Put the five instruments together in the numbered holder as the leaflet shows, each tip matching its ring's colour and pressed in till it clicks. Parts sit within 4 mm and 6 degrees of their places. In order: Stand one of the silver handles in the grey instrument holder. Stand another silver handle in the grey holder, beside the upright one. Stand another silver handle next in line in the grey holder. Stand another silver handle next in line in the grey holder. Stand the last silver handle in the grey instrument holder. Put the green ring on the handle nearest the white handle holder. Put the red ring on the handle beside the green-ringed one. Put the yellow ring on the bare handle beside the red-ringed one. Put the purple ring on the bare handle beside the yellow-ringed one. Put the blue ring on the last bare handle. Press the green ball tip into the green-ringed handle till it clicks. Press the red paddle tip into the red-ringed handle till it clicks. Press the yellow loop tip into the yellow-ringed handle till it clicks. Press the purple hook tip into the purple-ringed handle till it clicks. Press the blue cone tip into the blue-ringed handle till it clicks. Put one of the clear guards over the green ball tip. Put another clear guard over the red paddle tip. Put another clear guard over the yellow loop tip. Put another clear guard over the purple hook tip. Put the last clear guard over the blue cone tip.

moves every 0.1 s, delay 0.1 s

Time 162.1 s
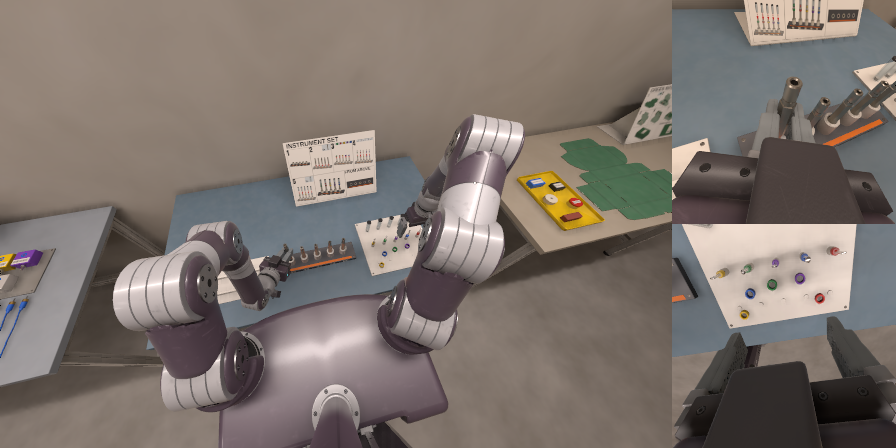C558 R568677354500600500597500523094e556559322 L453694346526540588596500471015e435603302

hold
L499502499
L499506499
L499508499500500501500
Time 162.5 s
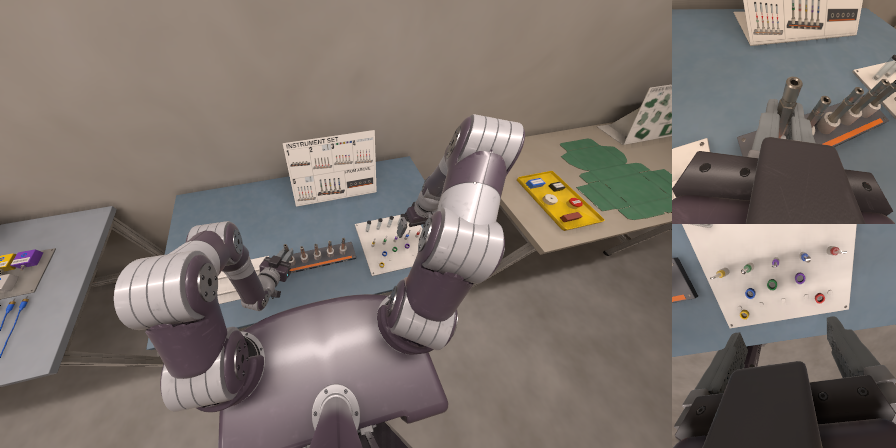C558 R568677354500600500597500523094e556560322 L453695346527540588596500471015e435604303

L499509499
L499513499
L499517499
L499516498
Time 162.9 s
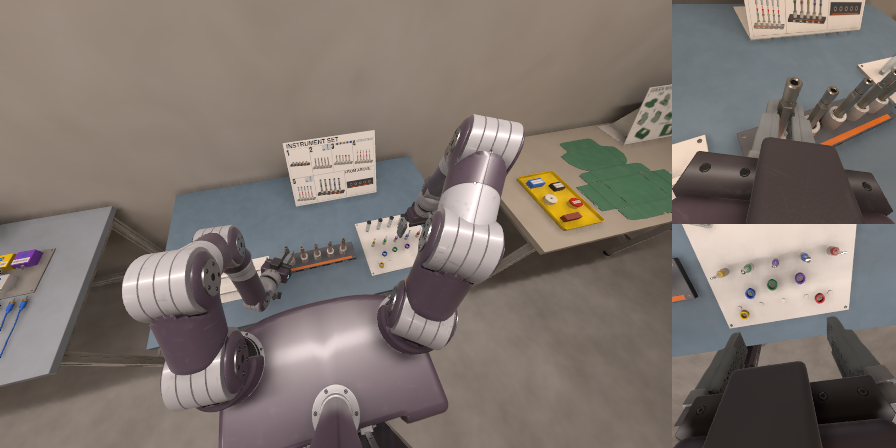C558 R568677354500600500597500523094e556559322 L453700346527540588596501471015e435609303

L499513498
L500507498
hold
hold
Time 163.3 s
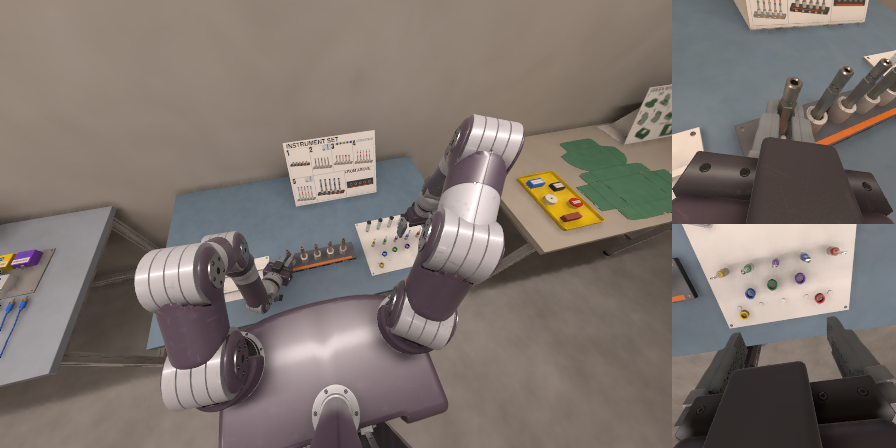C558 R569677354500600500597500523094e556560322 L453706346526540588596501471015e435615303

hold
L499499499500500500519
hold
hold
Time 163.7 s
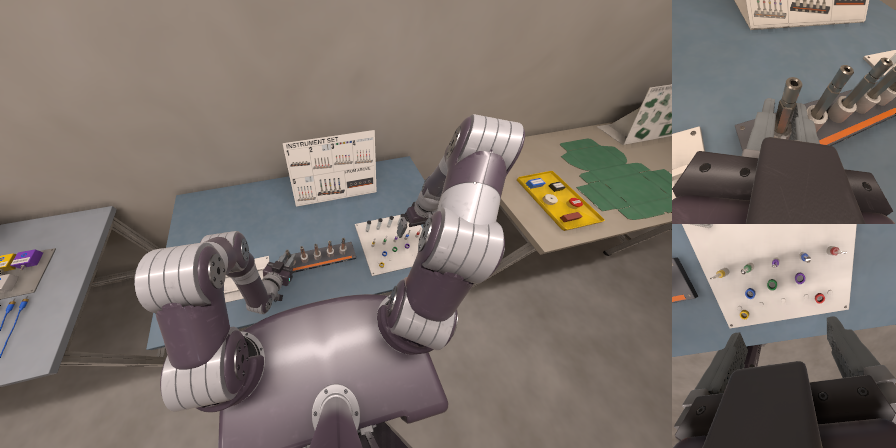C558 R568677354500600500597500523094e556560322 L452706346526540588596501471034e435615303

hold
hold
hold
hold
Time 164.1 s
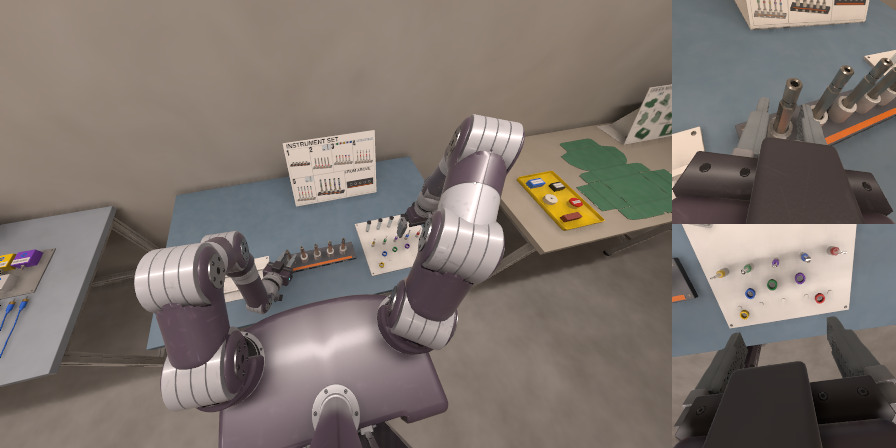C558 R568677354500600500597500523094e556560322 L452706346526540588596501471034e435615303

hold
R496498501 L499497496498500500500
R493501503500501500460 L497493491495500501500
R489517504500501500460 L495486485490500503500
R487535505501500500460 L491481480487501504500
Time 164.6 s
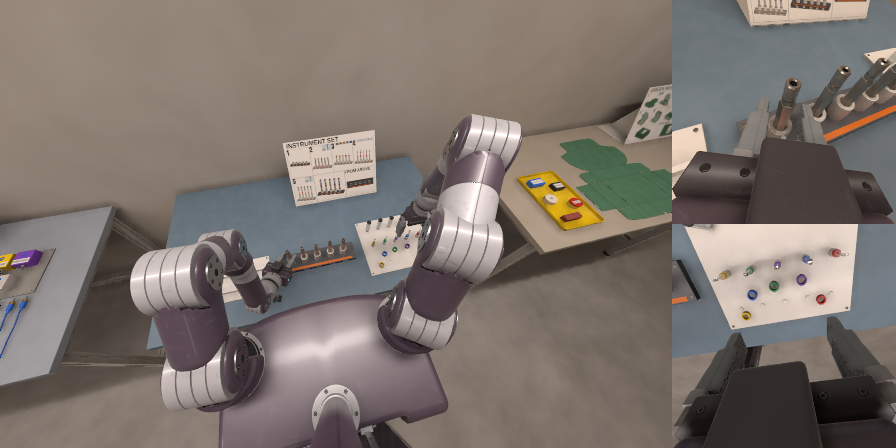C558 R567677355500600500598500522084e555560323 L452704344526543586596500471034e434611303

R490546504501500500479 L479477483487505504500
R494550502 L467475490489508504500
R496550501 L459475495491511503500
R498545499 L456477498493512503500
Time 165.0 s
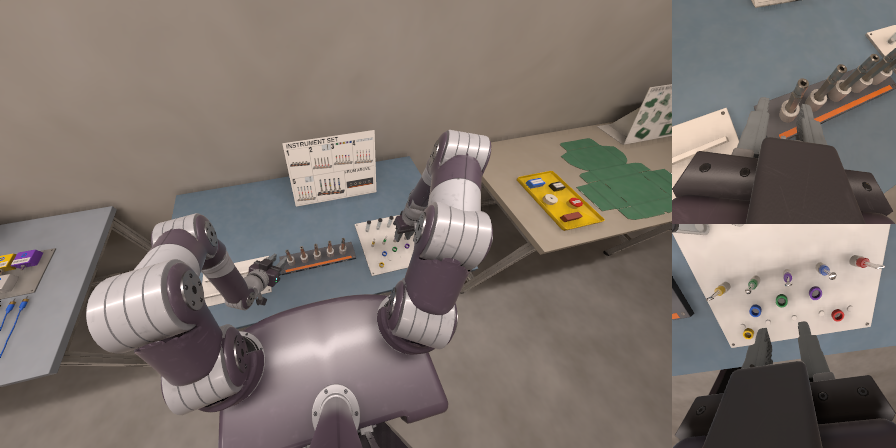C558 R563696357500600499598501522033e555575333 L443695337527560575594501465034e424592299

R499533498 L454477499493512503500
R500520499 L454477499493512503500
R500509500 L457479499494511503500
R500502499 L462482499495509503500
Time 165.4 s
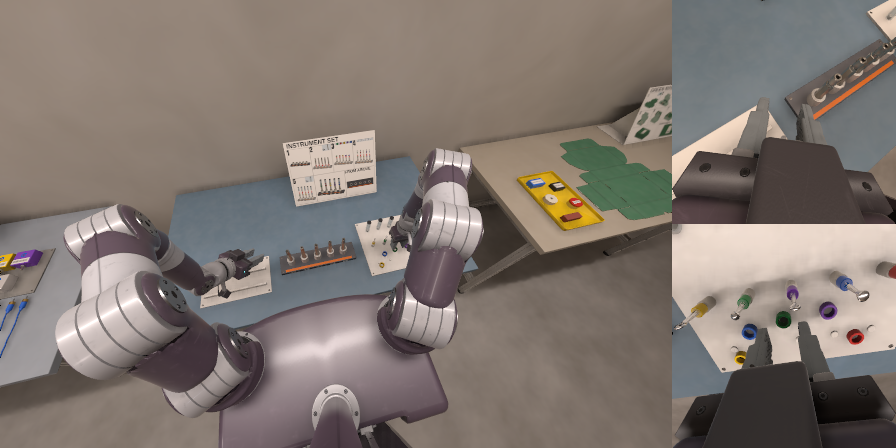C558 R563712357500600500598500522033e557588338 L424685337537569562586500449034e409577292

L472487500496507502500
L483492500497504502500
L492496499499502501500
hold
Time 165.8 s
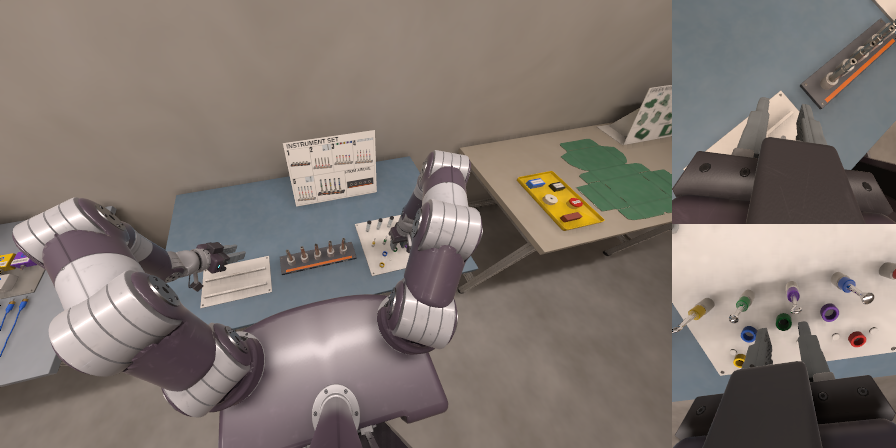C558 R563712357500600500598500522033e557589338 L412679337540574554580500440034e403571290

hold
hold
R500502499
R500506499
R500512500
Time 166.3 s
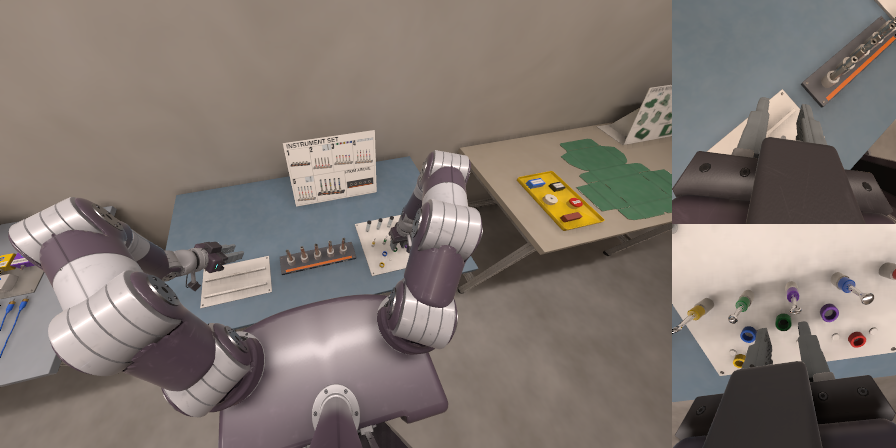C558 R563713357500600500598500522033e557589338 L411679337540574554580500440034e403571290

R500515500501501499500
R499513499
R499508499
R500503499 L500499499
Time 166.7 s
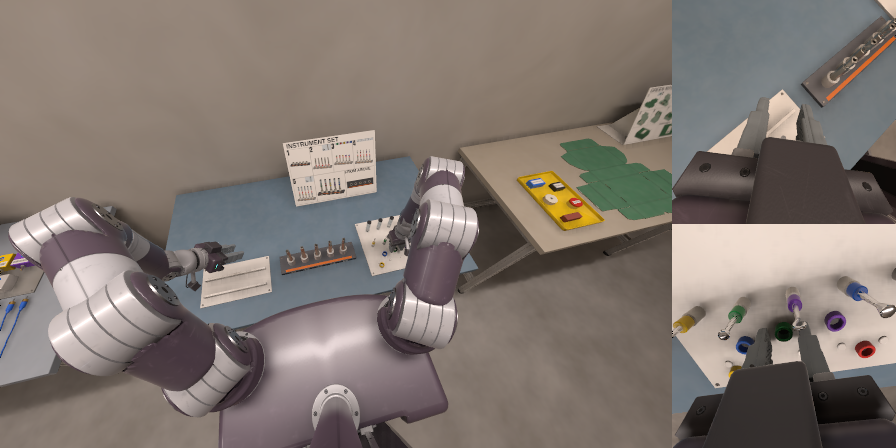C558 R563719357501600500598499521033e557595339 L411679337540574554580500440034e403571289

hold
hold
R500499499500500500467
hold
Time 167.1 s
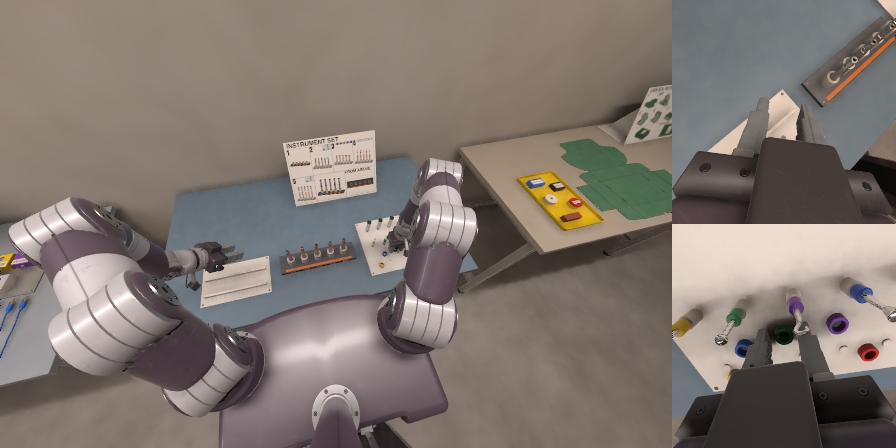C558 R563720357501600501598499521033e557596339 L411679337540574554580500440034e403571290

hold
hold
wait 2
R500493499
R499485499
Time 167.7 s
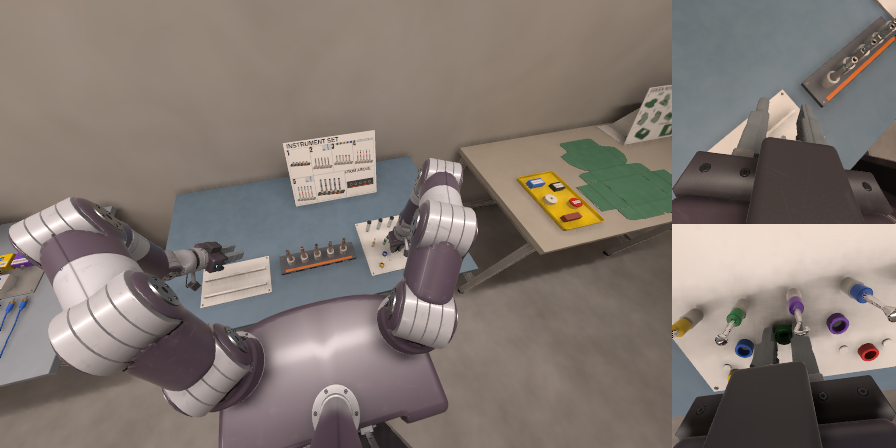C558 R563719357501600500598499521020e557596339 L411679337540574554580500440034e403571290

R494474498
R487465498
R477461497
R468462495
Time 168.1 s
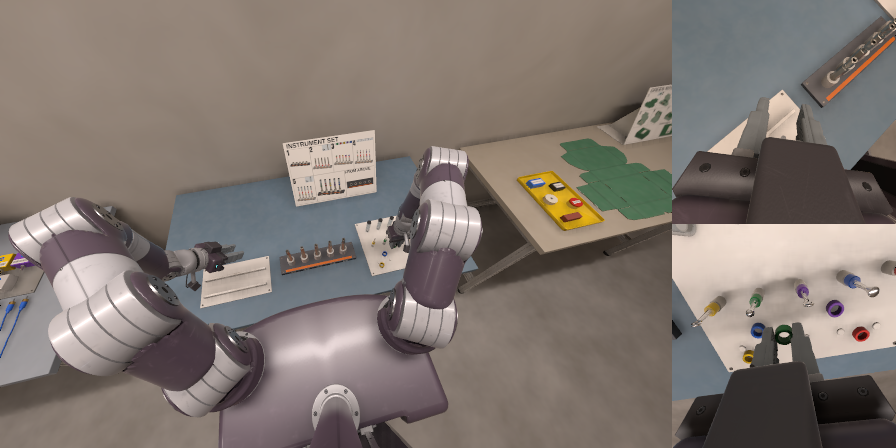C558 R558707357501600501598499521020e554586337 L411679337540574554580500440034e403571290

R461468493
R457474493
R454479493
R452482492
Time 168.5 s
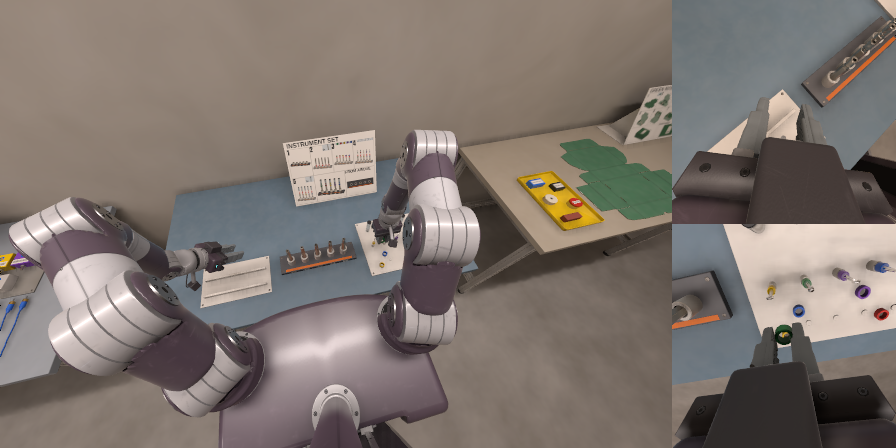C558 R541694355501600501598498521020e541572333 L411679337540574554580500440034e403571290

R451485492
R451487492
R450489492
R450491493
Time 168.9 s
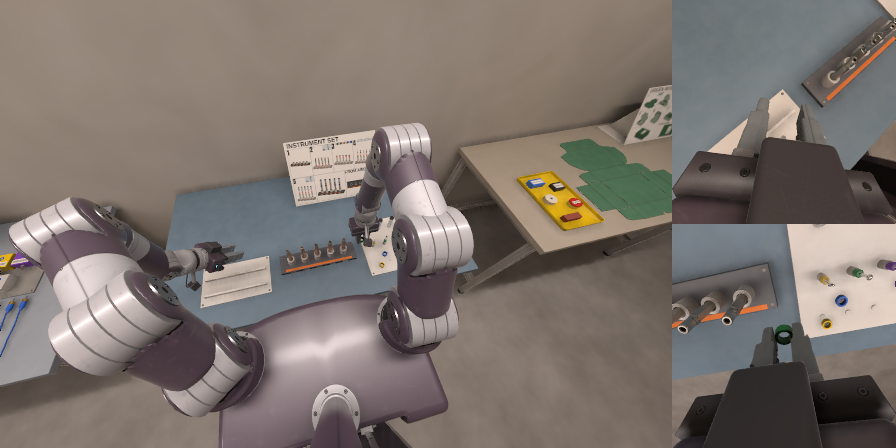C558 R520688352502600501598498521020e526566328 L411679337540574554580500440034e403571290

R450492492
R450492492
R449493492
R449493493
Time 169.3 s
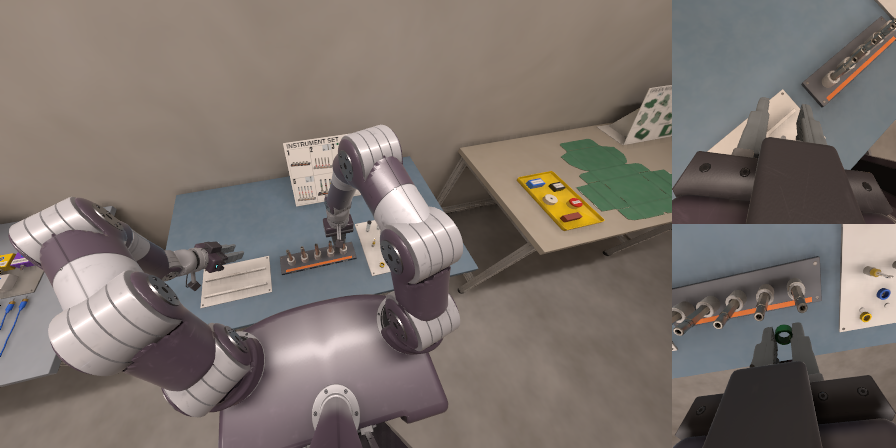C558 R497684349501600501598498521020e512564323 L411679337540574554580500440034e403571290

R450494492
R450494492
R449495492
R450496493
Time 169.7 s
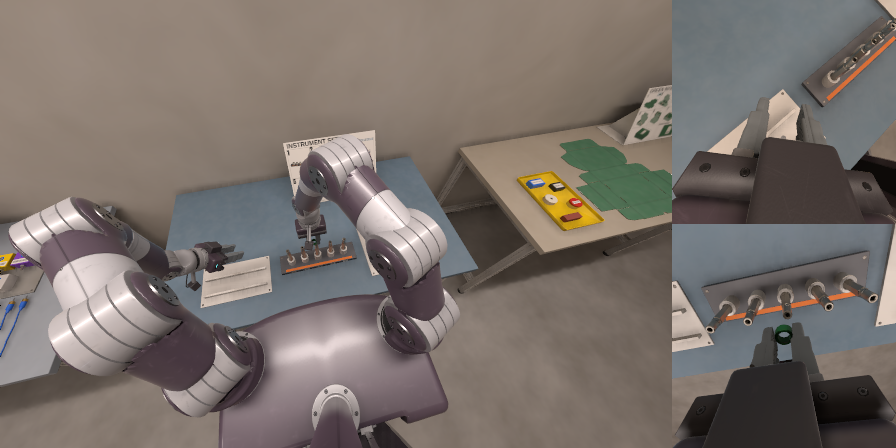C558 R475682347501600501598499521020e500566318 L411679337540574554580500440034e403571290

R454497493
R459499493
R471502495
R483504497
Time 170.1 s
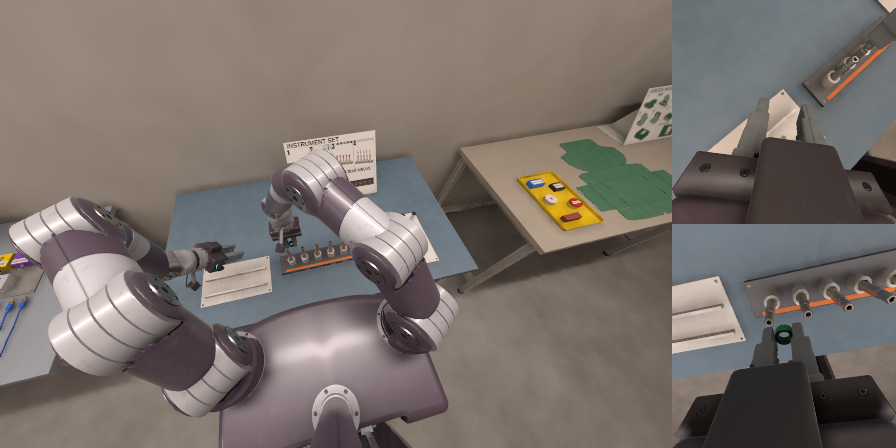C558 R456681344501600500598499521020e489570314 L411679337540574554580500440034e404571290

R493503498
hold
R501499499
hold
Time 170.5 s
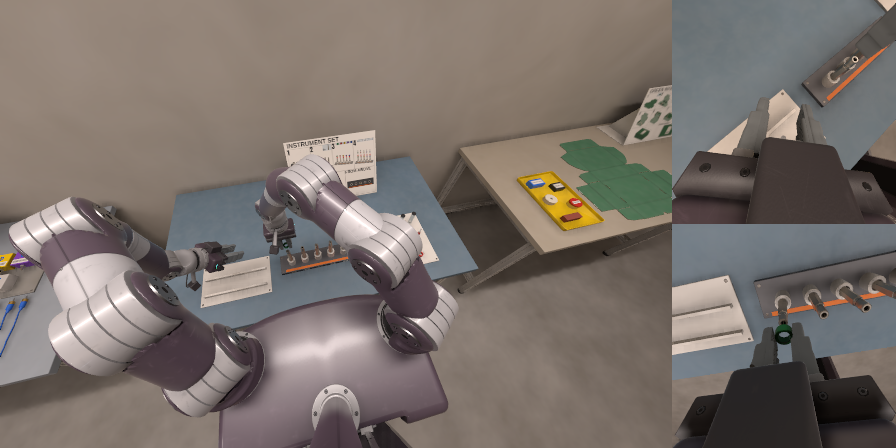C558 R453682344500600500598500521020e487573314 L411679337540574554580500440034e403571290

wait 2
R502500500
hold
R502499500
hold
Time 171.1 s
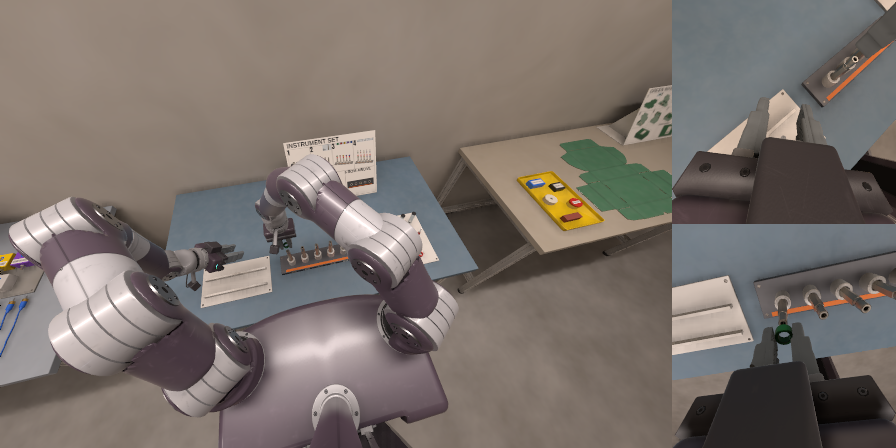C558 R453682344500600500598500521020e487573314 L411679337540574554580500440034e404571290

hold
hold
R501504497
R501510496
R500513496
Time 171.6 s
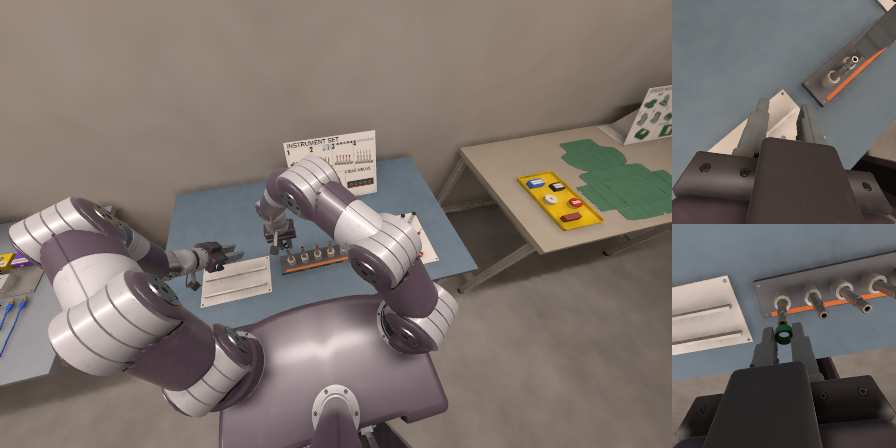C558 R453684344500600500598500521020e487573314 L411679337540574554580500440034e403571290

R500514496
R501512497
R501509499
R501510500
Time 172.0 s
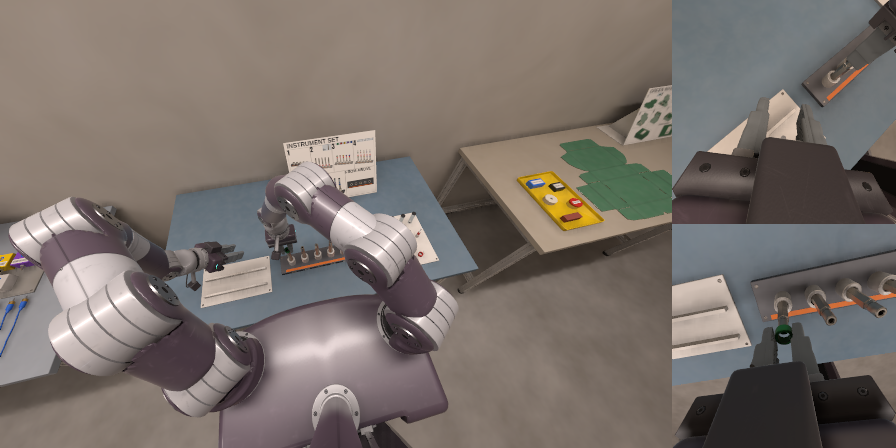C558 R453690343500600500598500521020e485577315 L411679337540574554580500440034e404571290

R501513499
R501512499
R501510499
R501505499
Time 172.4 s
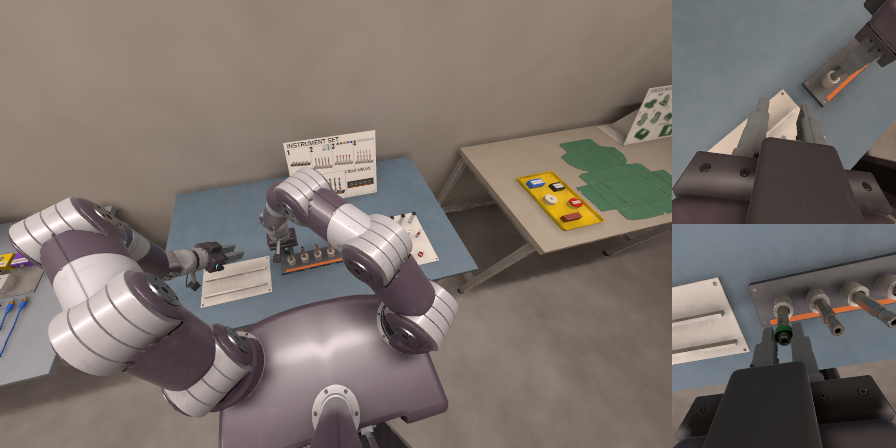C558 R452695343500600500598500521020e483581316 L411679337540574554580500440034e404571290

R502501499
hold
hold
R501499499500500500513
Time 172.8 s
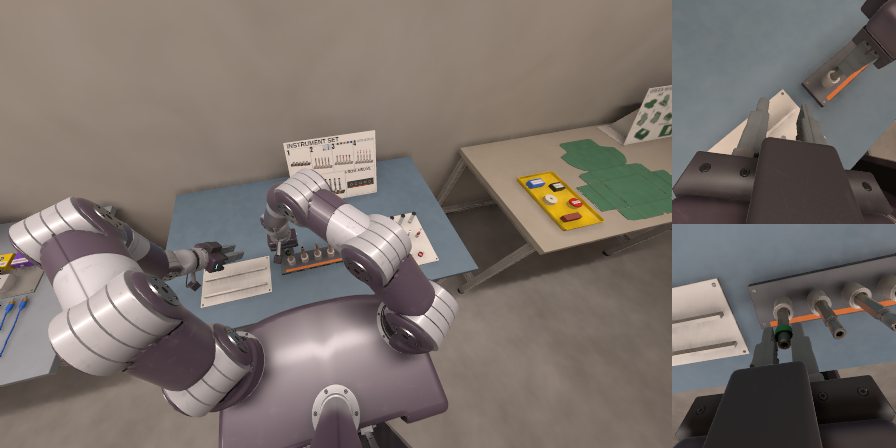C558 R452696343500600500598500521020e483582316 L411679337540574554580500440034e403571290

hold
hold
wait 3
R501493500
R502484500
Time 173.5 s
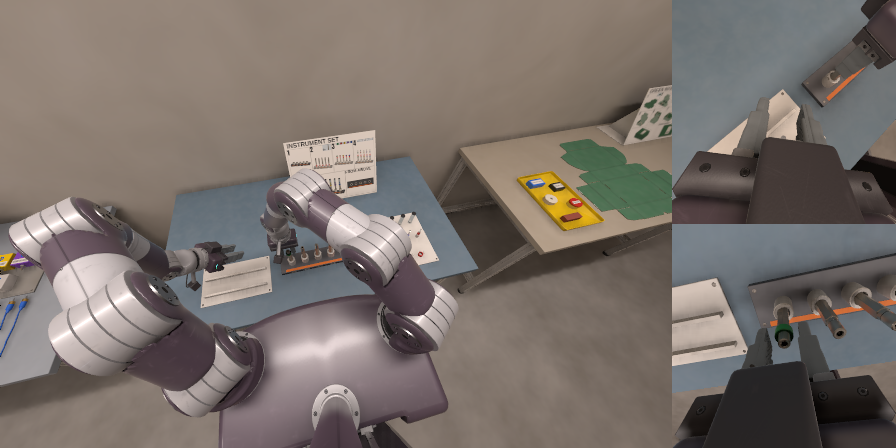C558 R452696343500600500598500521033e483582316 L411679337540574554580500440034e403571290

R505472500
R511463500
R527465501
R542475502
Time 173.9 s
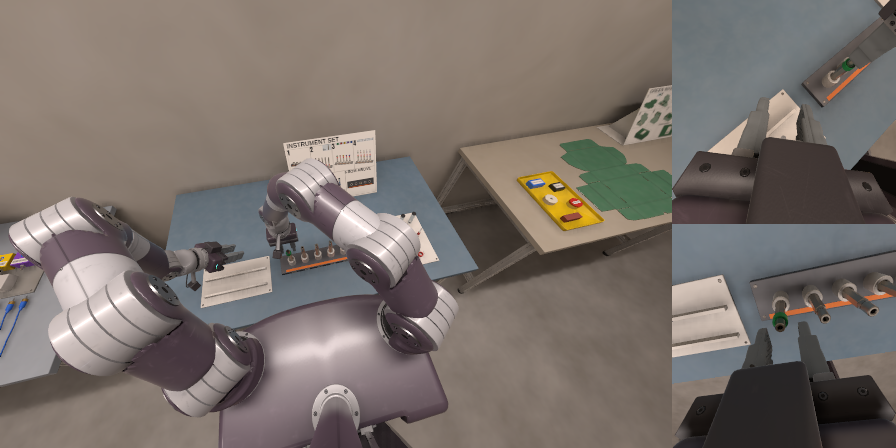C558 R455685343500600501598500521033e487573314 L411679337541574554580500440034e404571290

R550488503
R553497503
R553503503
R553508503
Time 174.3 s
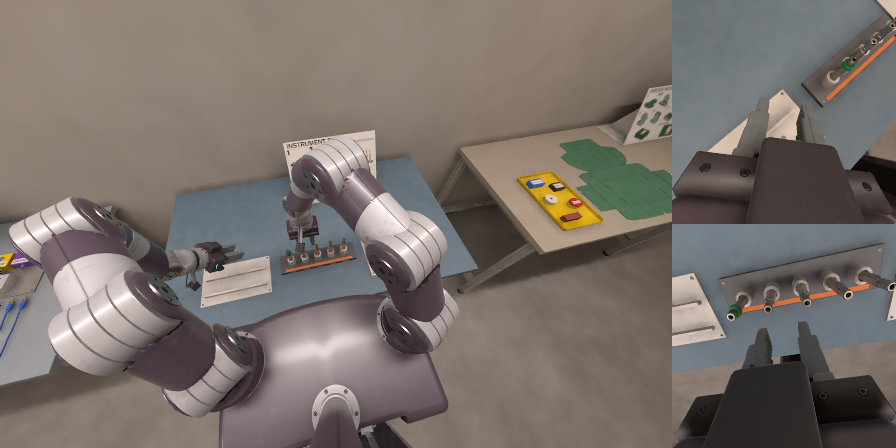C558 R474679344499600501598500521033e499563315 L411679337541574554580500440034e403571290

R554511503
R553512503
R553513503
R553514503
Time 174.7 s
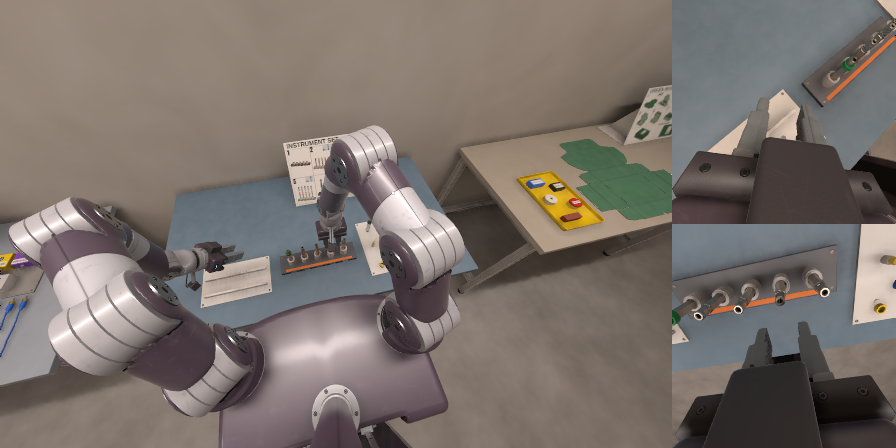C558 R497683346499600500598500521033e511563320 L411679337541574554580500440034e403571290

R552515503
R553515503
R552514502
R552514502
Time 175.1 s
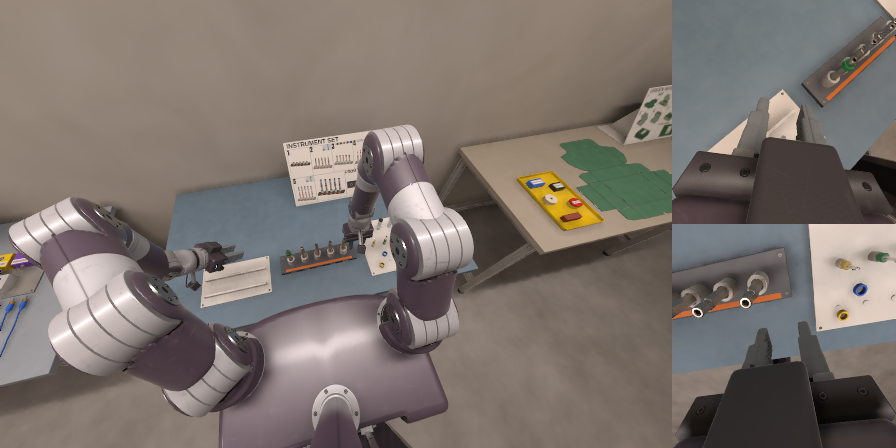C558 R519690347500600500598500521033e524566327 L411679337541574554580500440034e403571290

R553515503
R552515503
R552514503
R552514503
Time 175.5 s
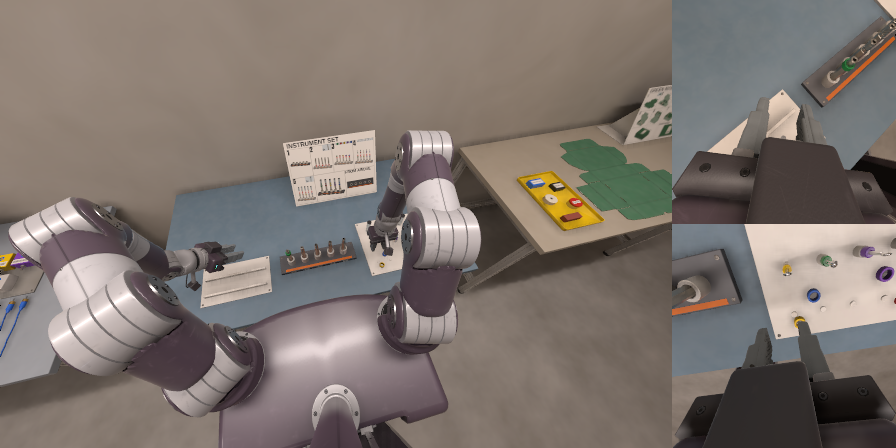C558 R541696348500600500598500521033e540572331 L411679337540574554580500440034e403571290

R552514503
R552515504
R552515503
R551515503
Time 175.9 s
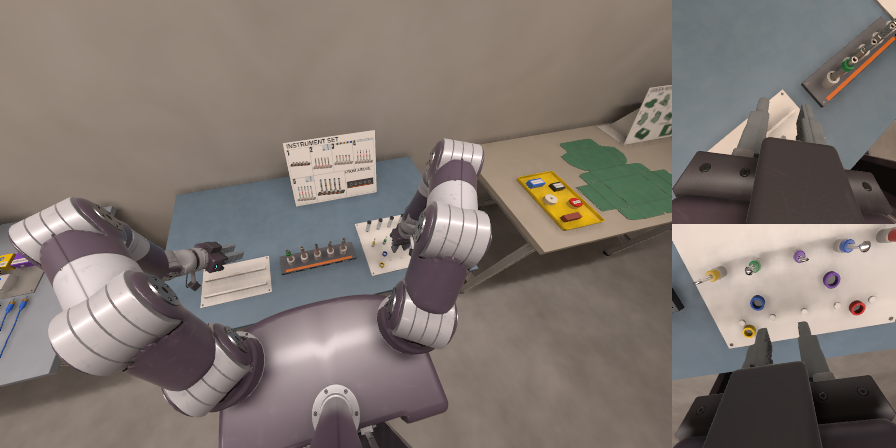C558 R564703350500600500598500521033e558579333 L411679337540574554580500440034e403571290

R549515502
R544515502
R531512501
R518508501
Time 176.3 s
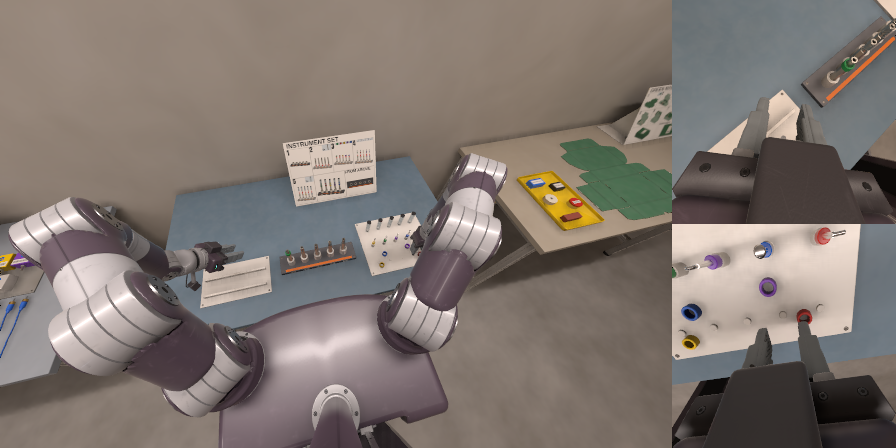C558 R584710351500600500598500521033e572587331 L411679337540574554580500440034e403571290

R508503500
R502500499
hold
R500500499500499500500
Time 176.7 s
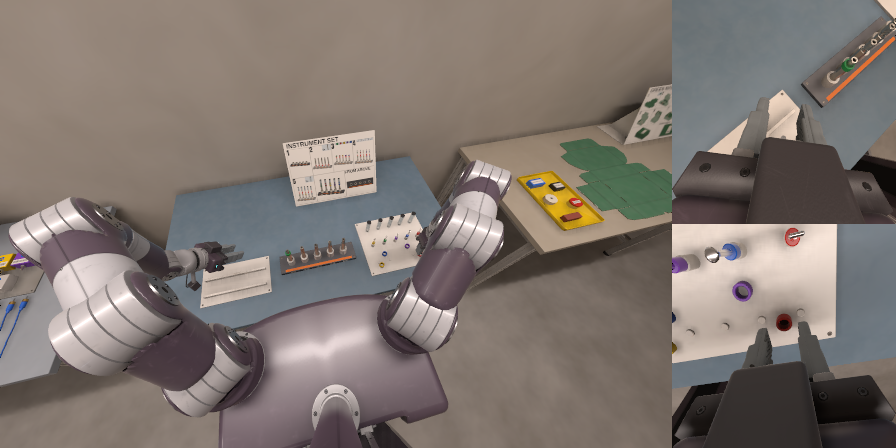C558 R589712351501600500598499521033e575590330 L411679337540574554580500440034e403571290

hold
hold
hold
hold
R499498499
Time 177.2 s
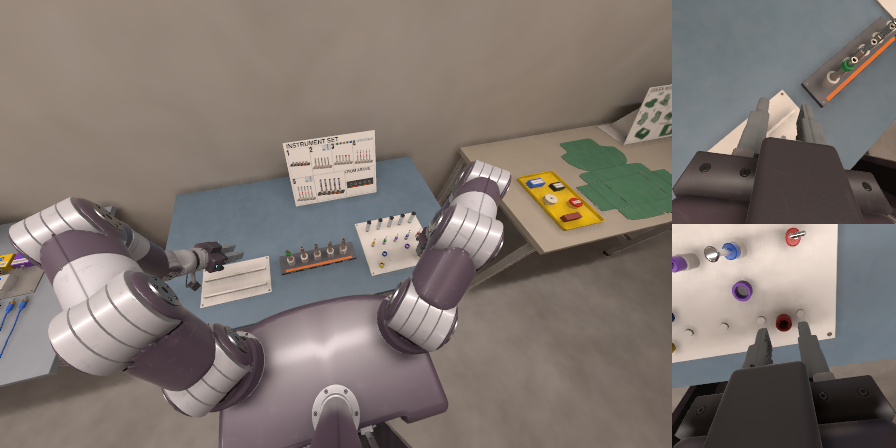C558 R589712351500600500598499522033e575590330 L411679337540574554580500440034e403571290

hold
R499499499
hold
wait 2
R500506499
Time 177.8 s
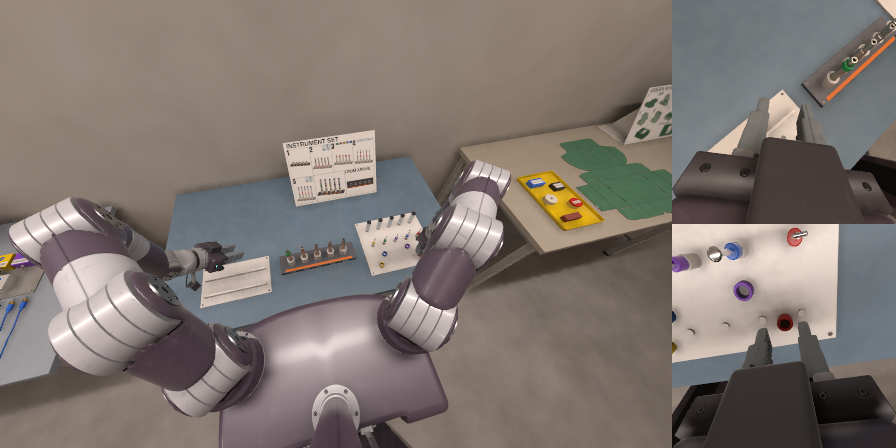C558 R589712351500600500598499522033e575590330 L411679337540574554580500440034e403571290

R501514499
R501516499
R500514499
R500509498
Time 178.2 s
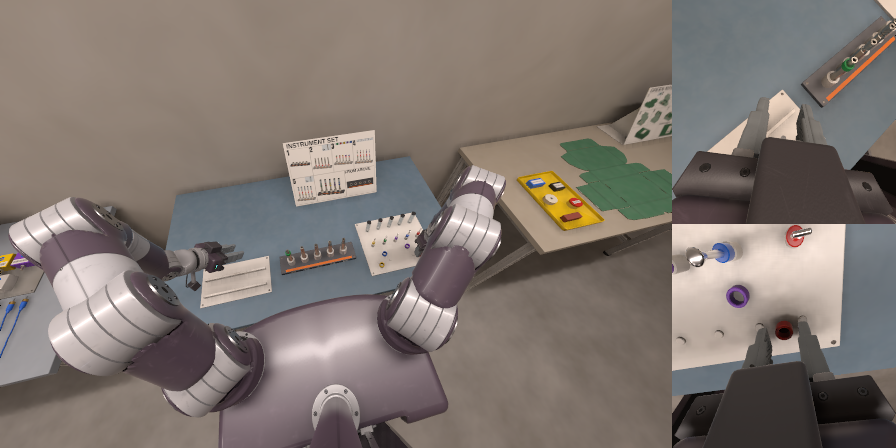C558 R589719351500600500598500522033e576596331 L411679337540574554580500440034e403571290

R500502499
hold
R499498499501500500467
hold
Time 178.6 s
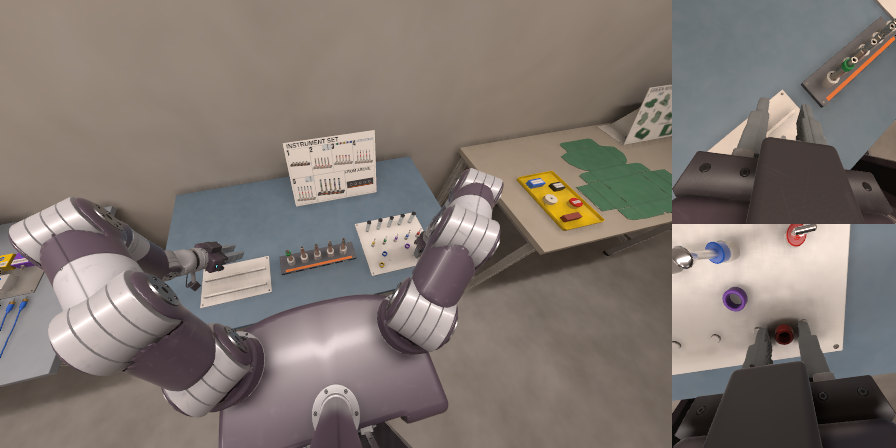C558 R589720351500600501598499522020e576597332 L411679337540574554580500440034e403571290

hold
hold
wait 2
R498493499
R494486499
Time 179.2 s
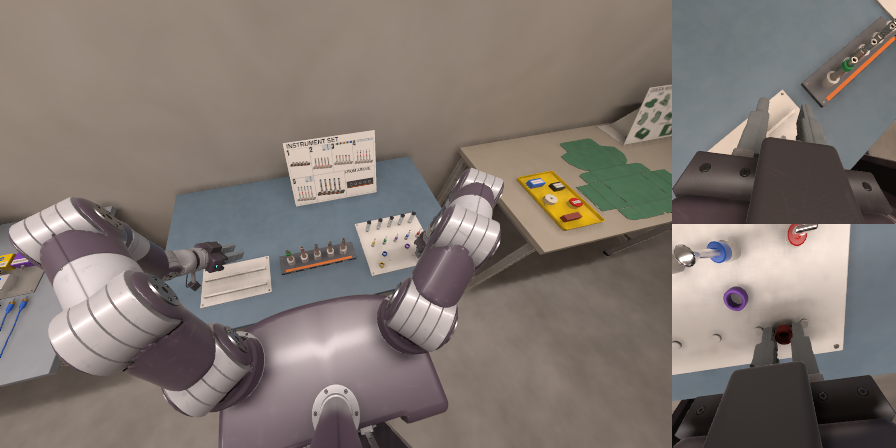C558 R589719351500600501598499522020e576597331 L411679337540574554580500440034e403571290

R481480498
R467477497
R458477497
R452479497
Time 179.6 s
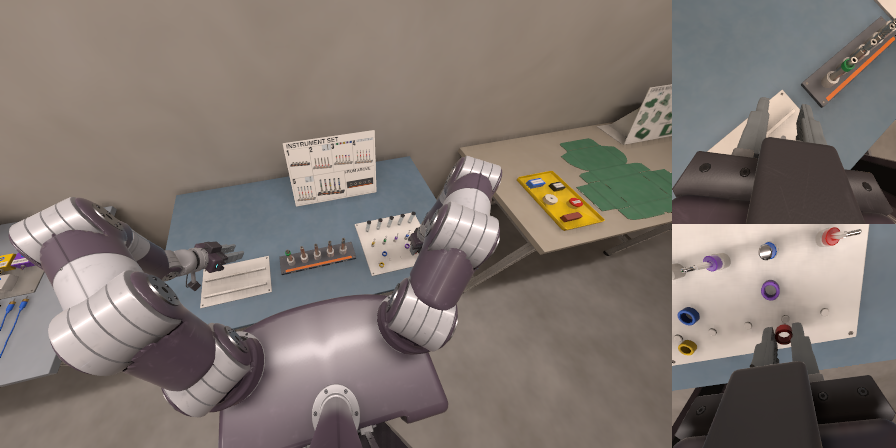C558 R579711351501600501598499522020e570588332 L411679337540574554580500440034e403571290

R450481496
R449482496
R449482496
R449483496
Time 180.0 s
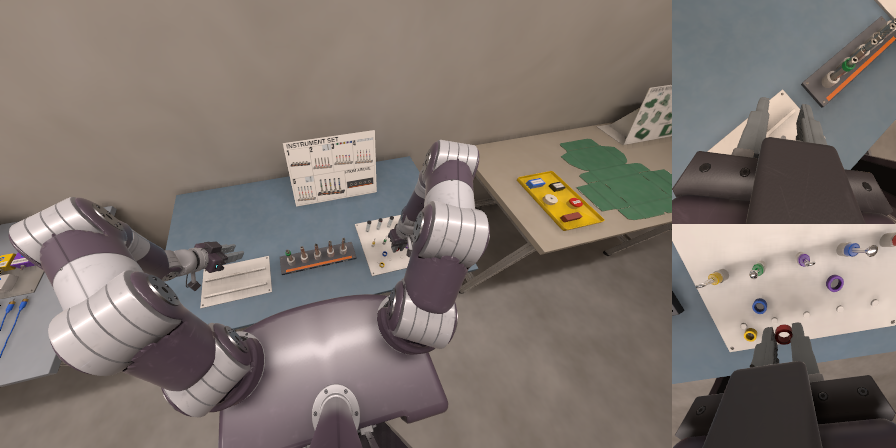C558 R554702350501600501598499522020e550577333 L411679337540574554580500440034e403571290

R449484496499500501500
R448485496
R448485496
R449485497
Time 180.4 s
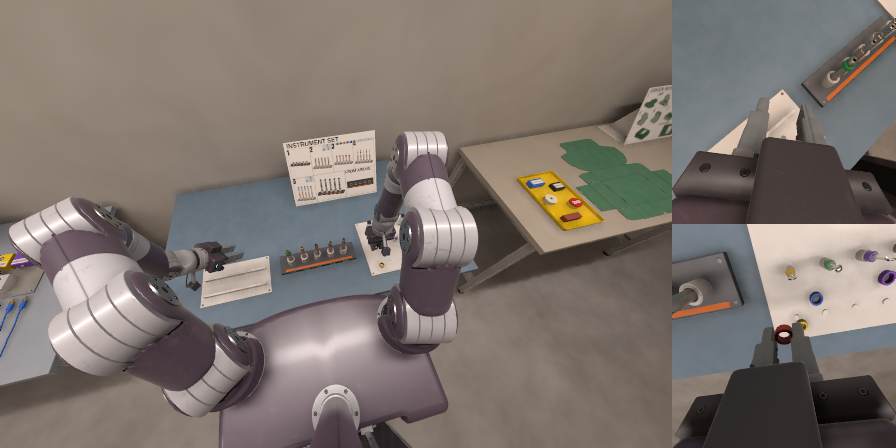C558 R534696349501600501598499522020e537572332 L411679337540574554580500440034e403571290

R449486496
R448486497
R448486497
R448487497
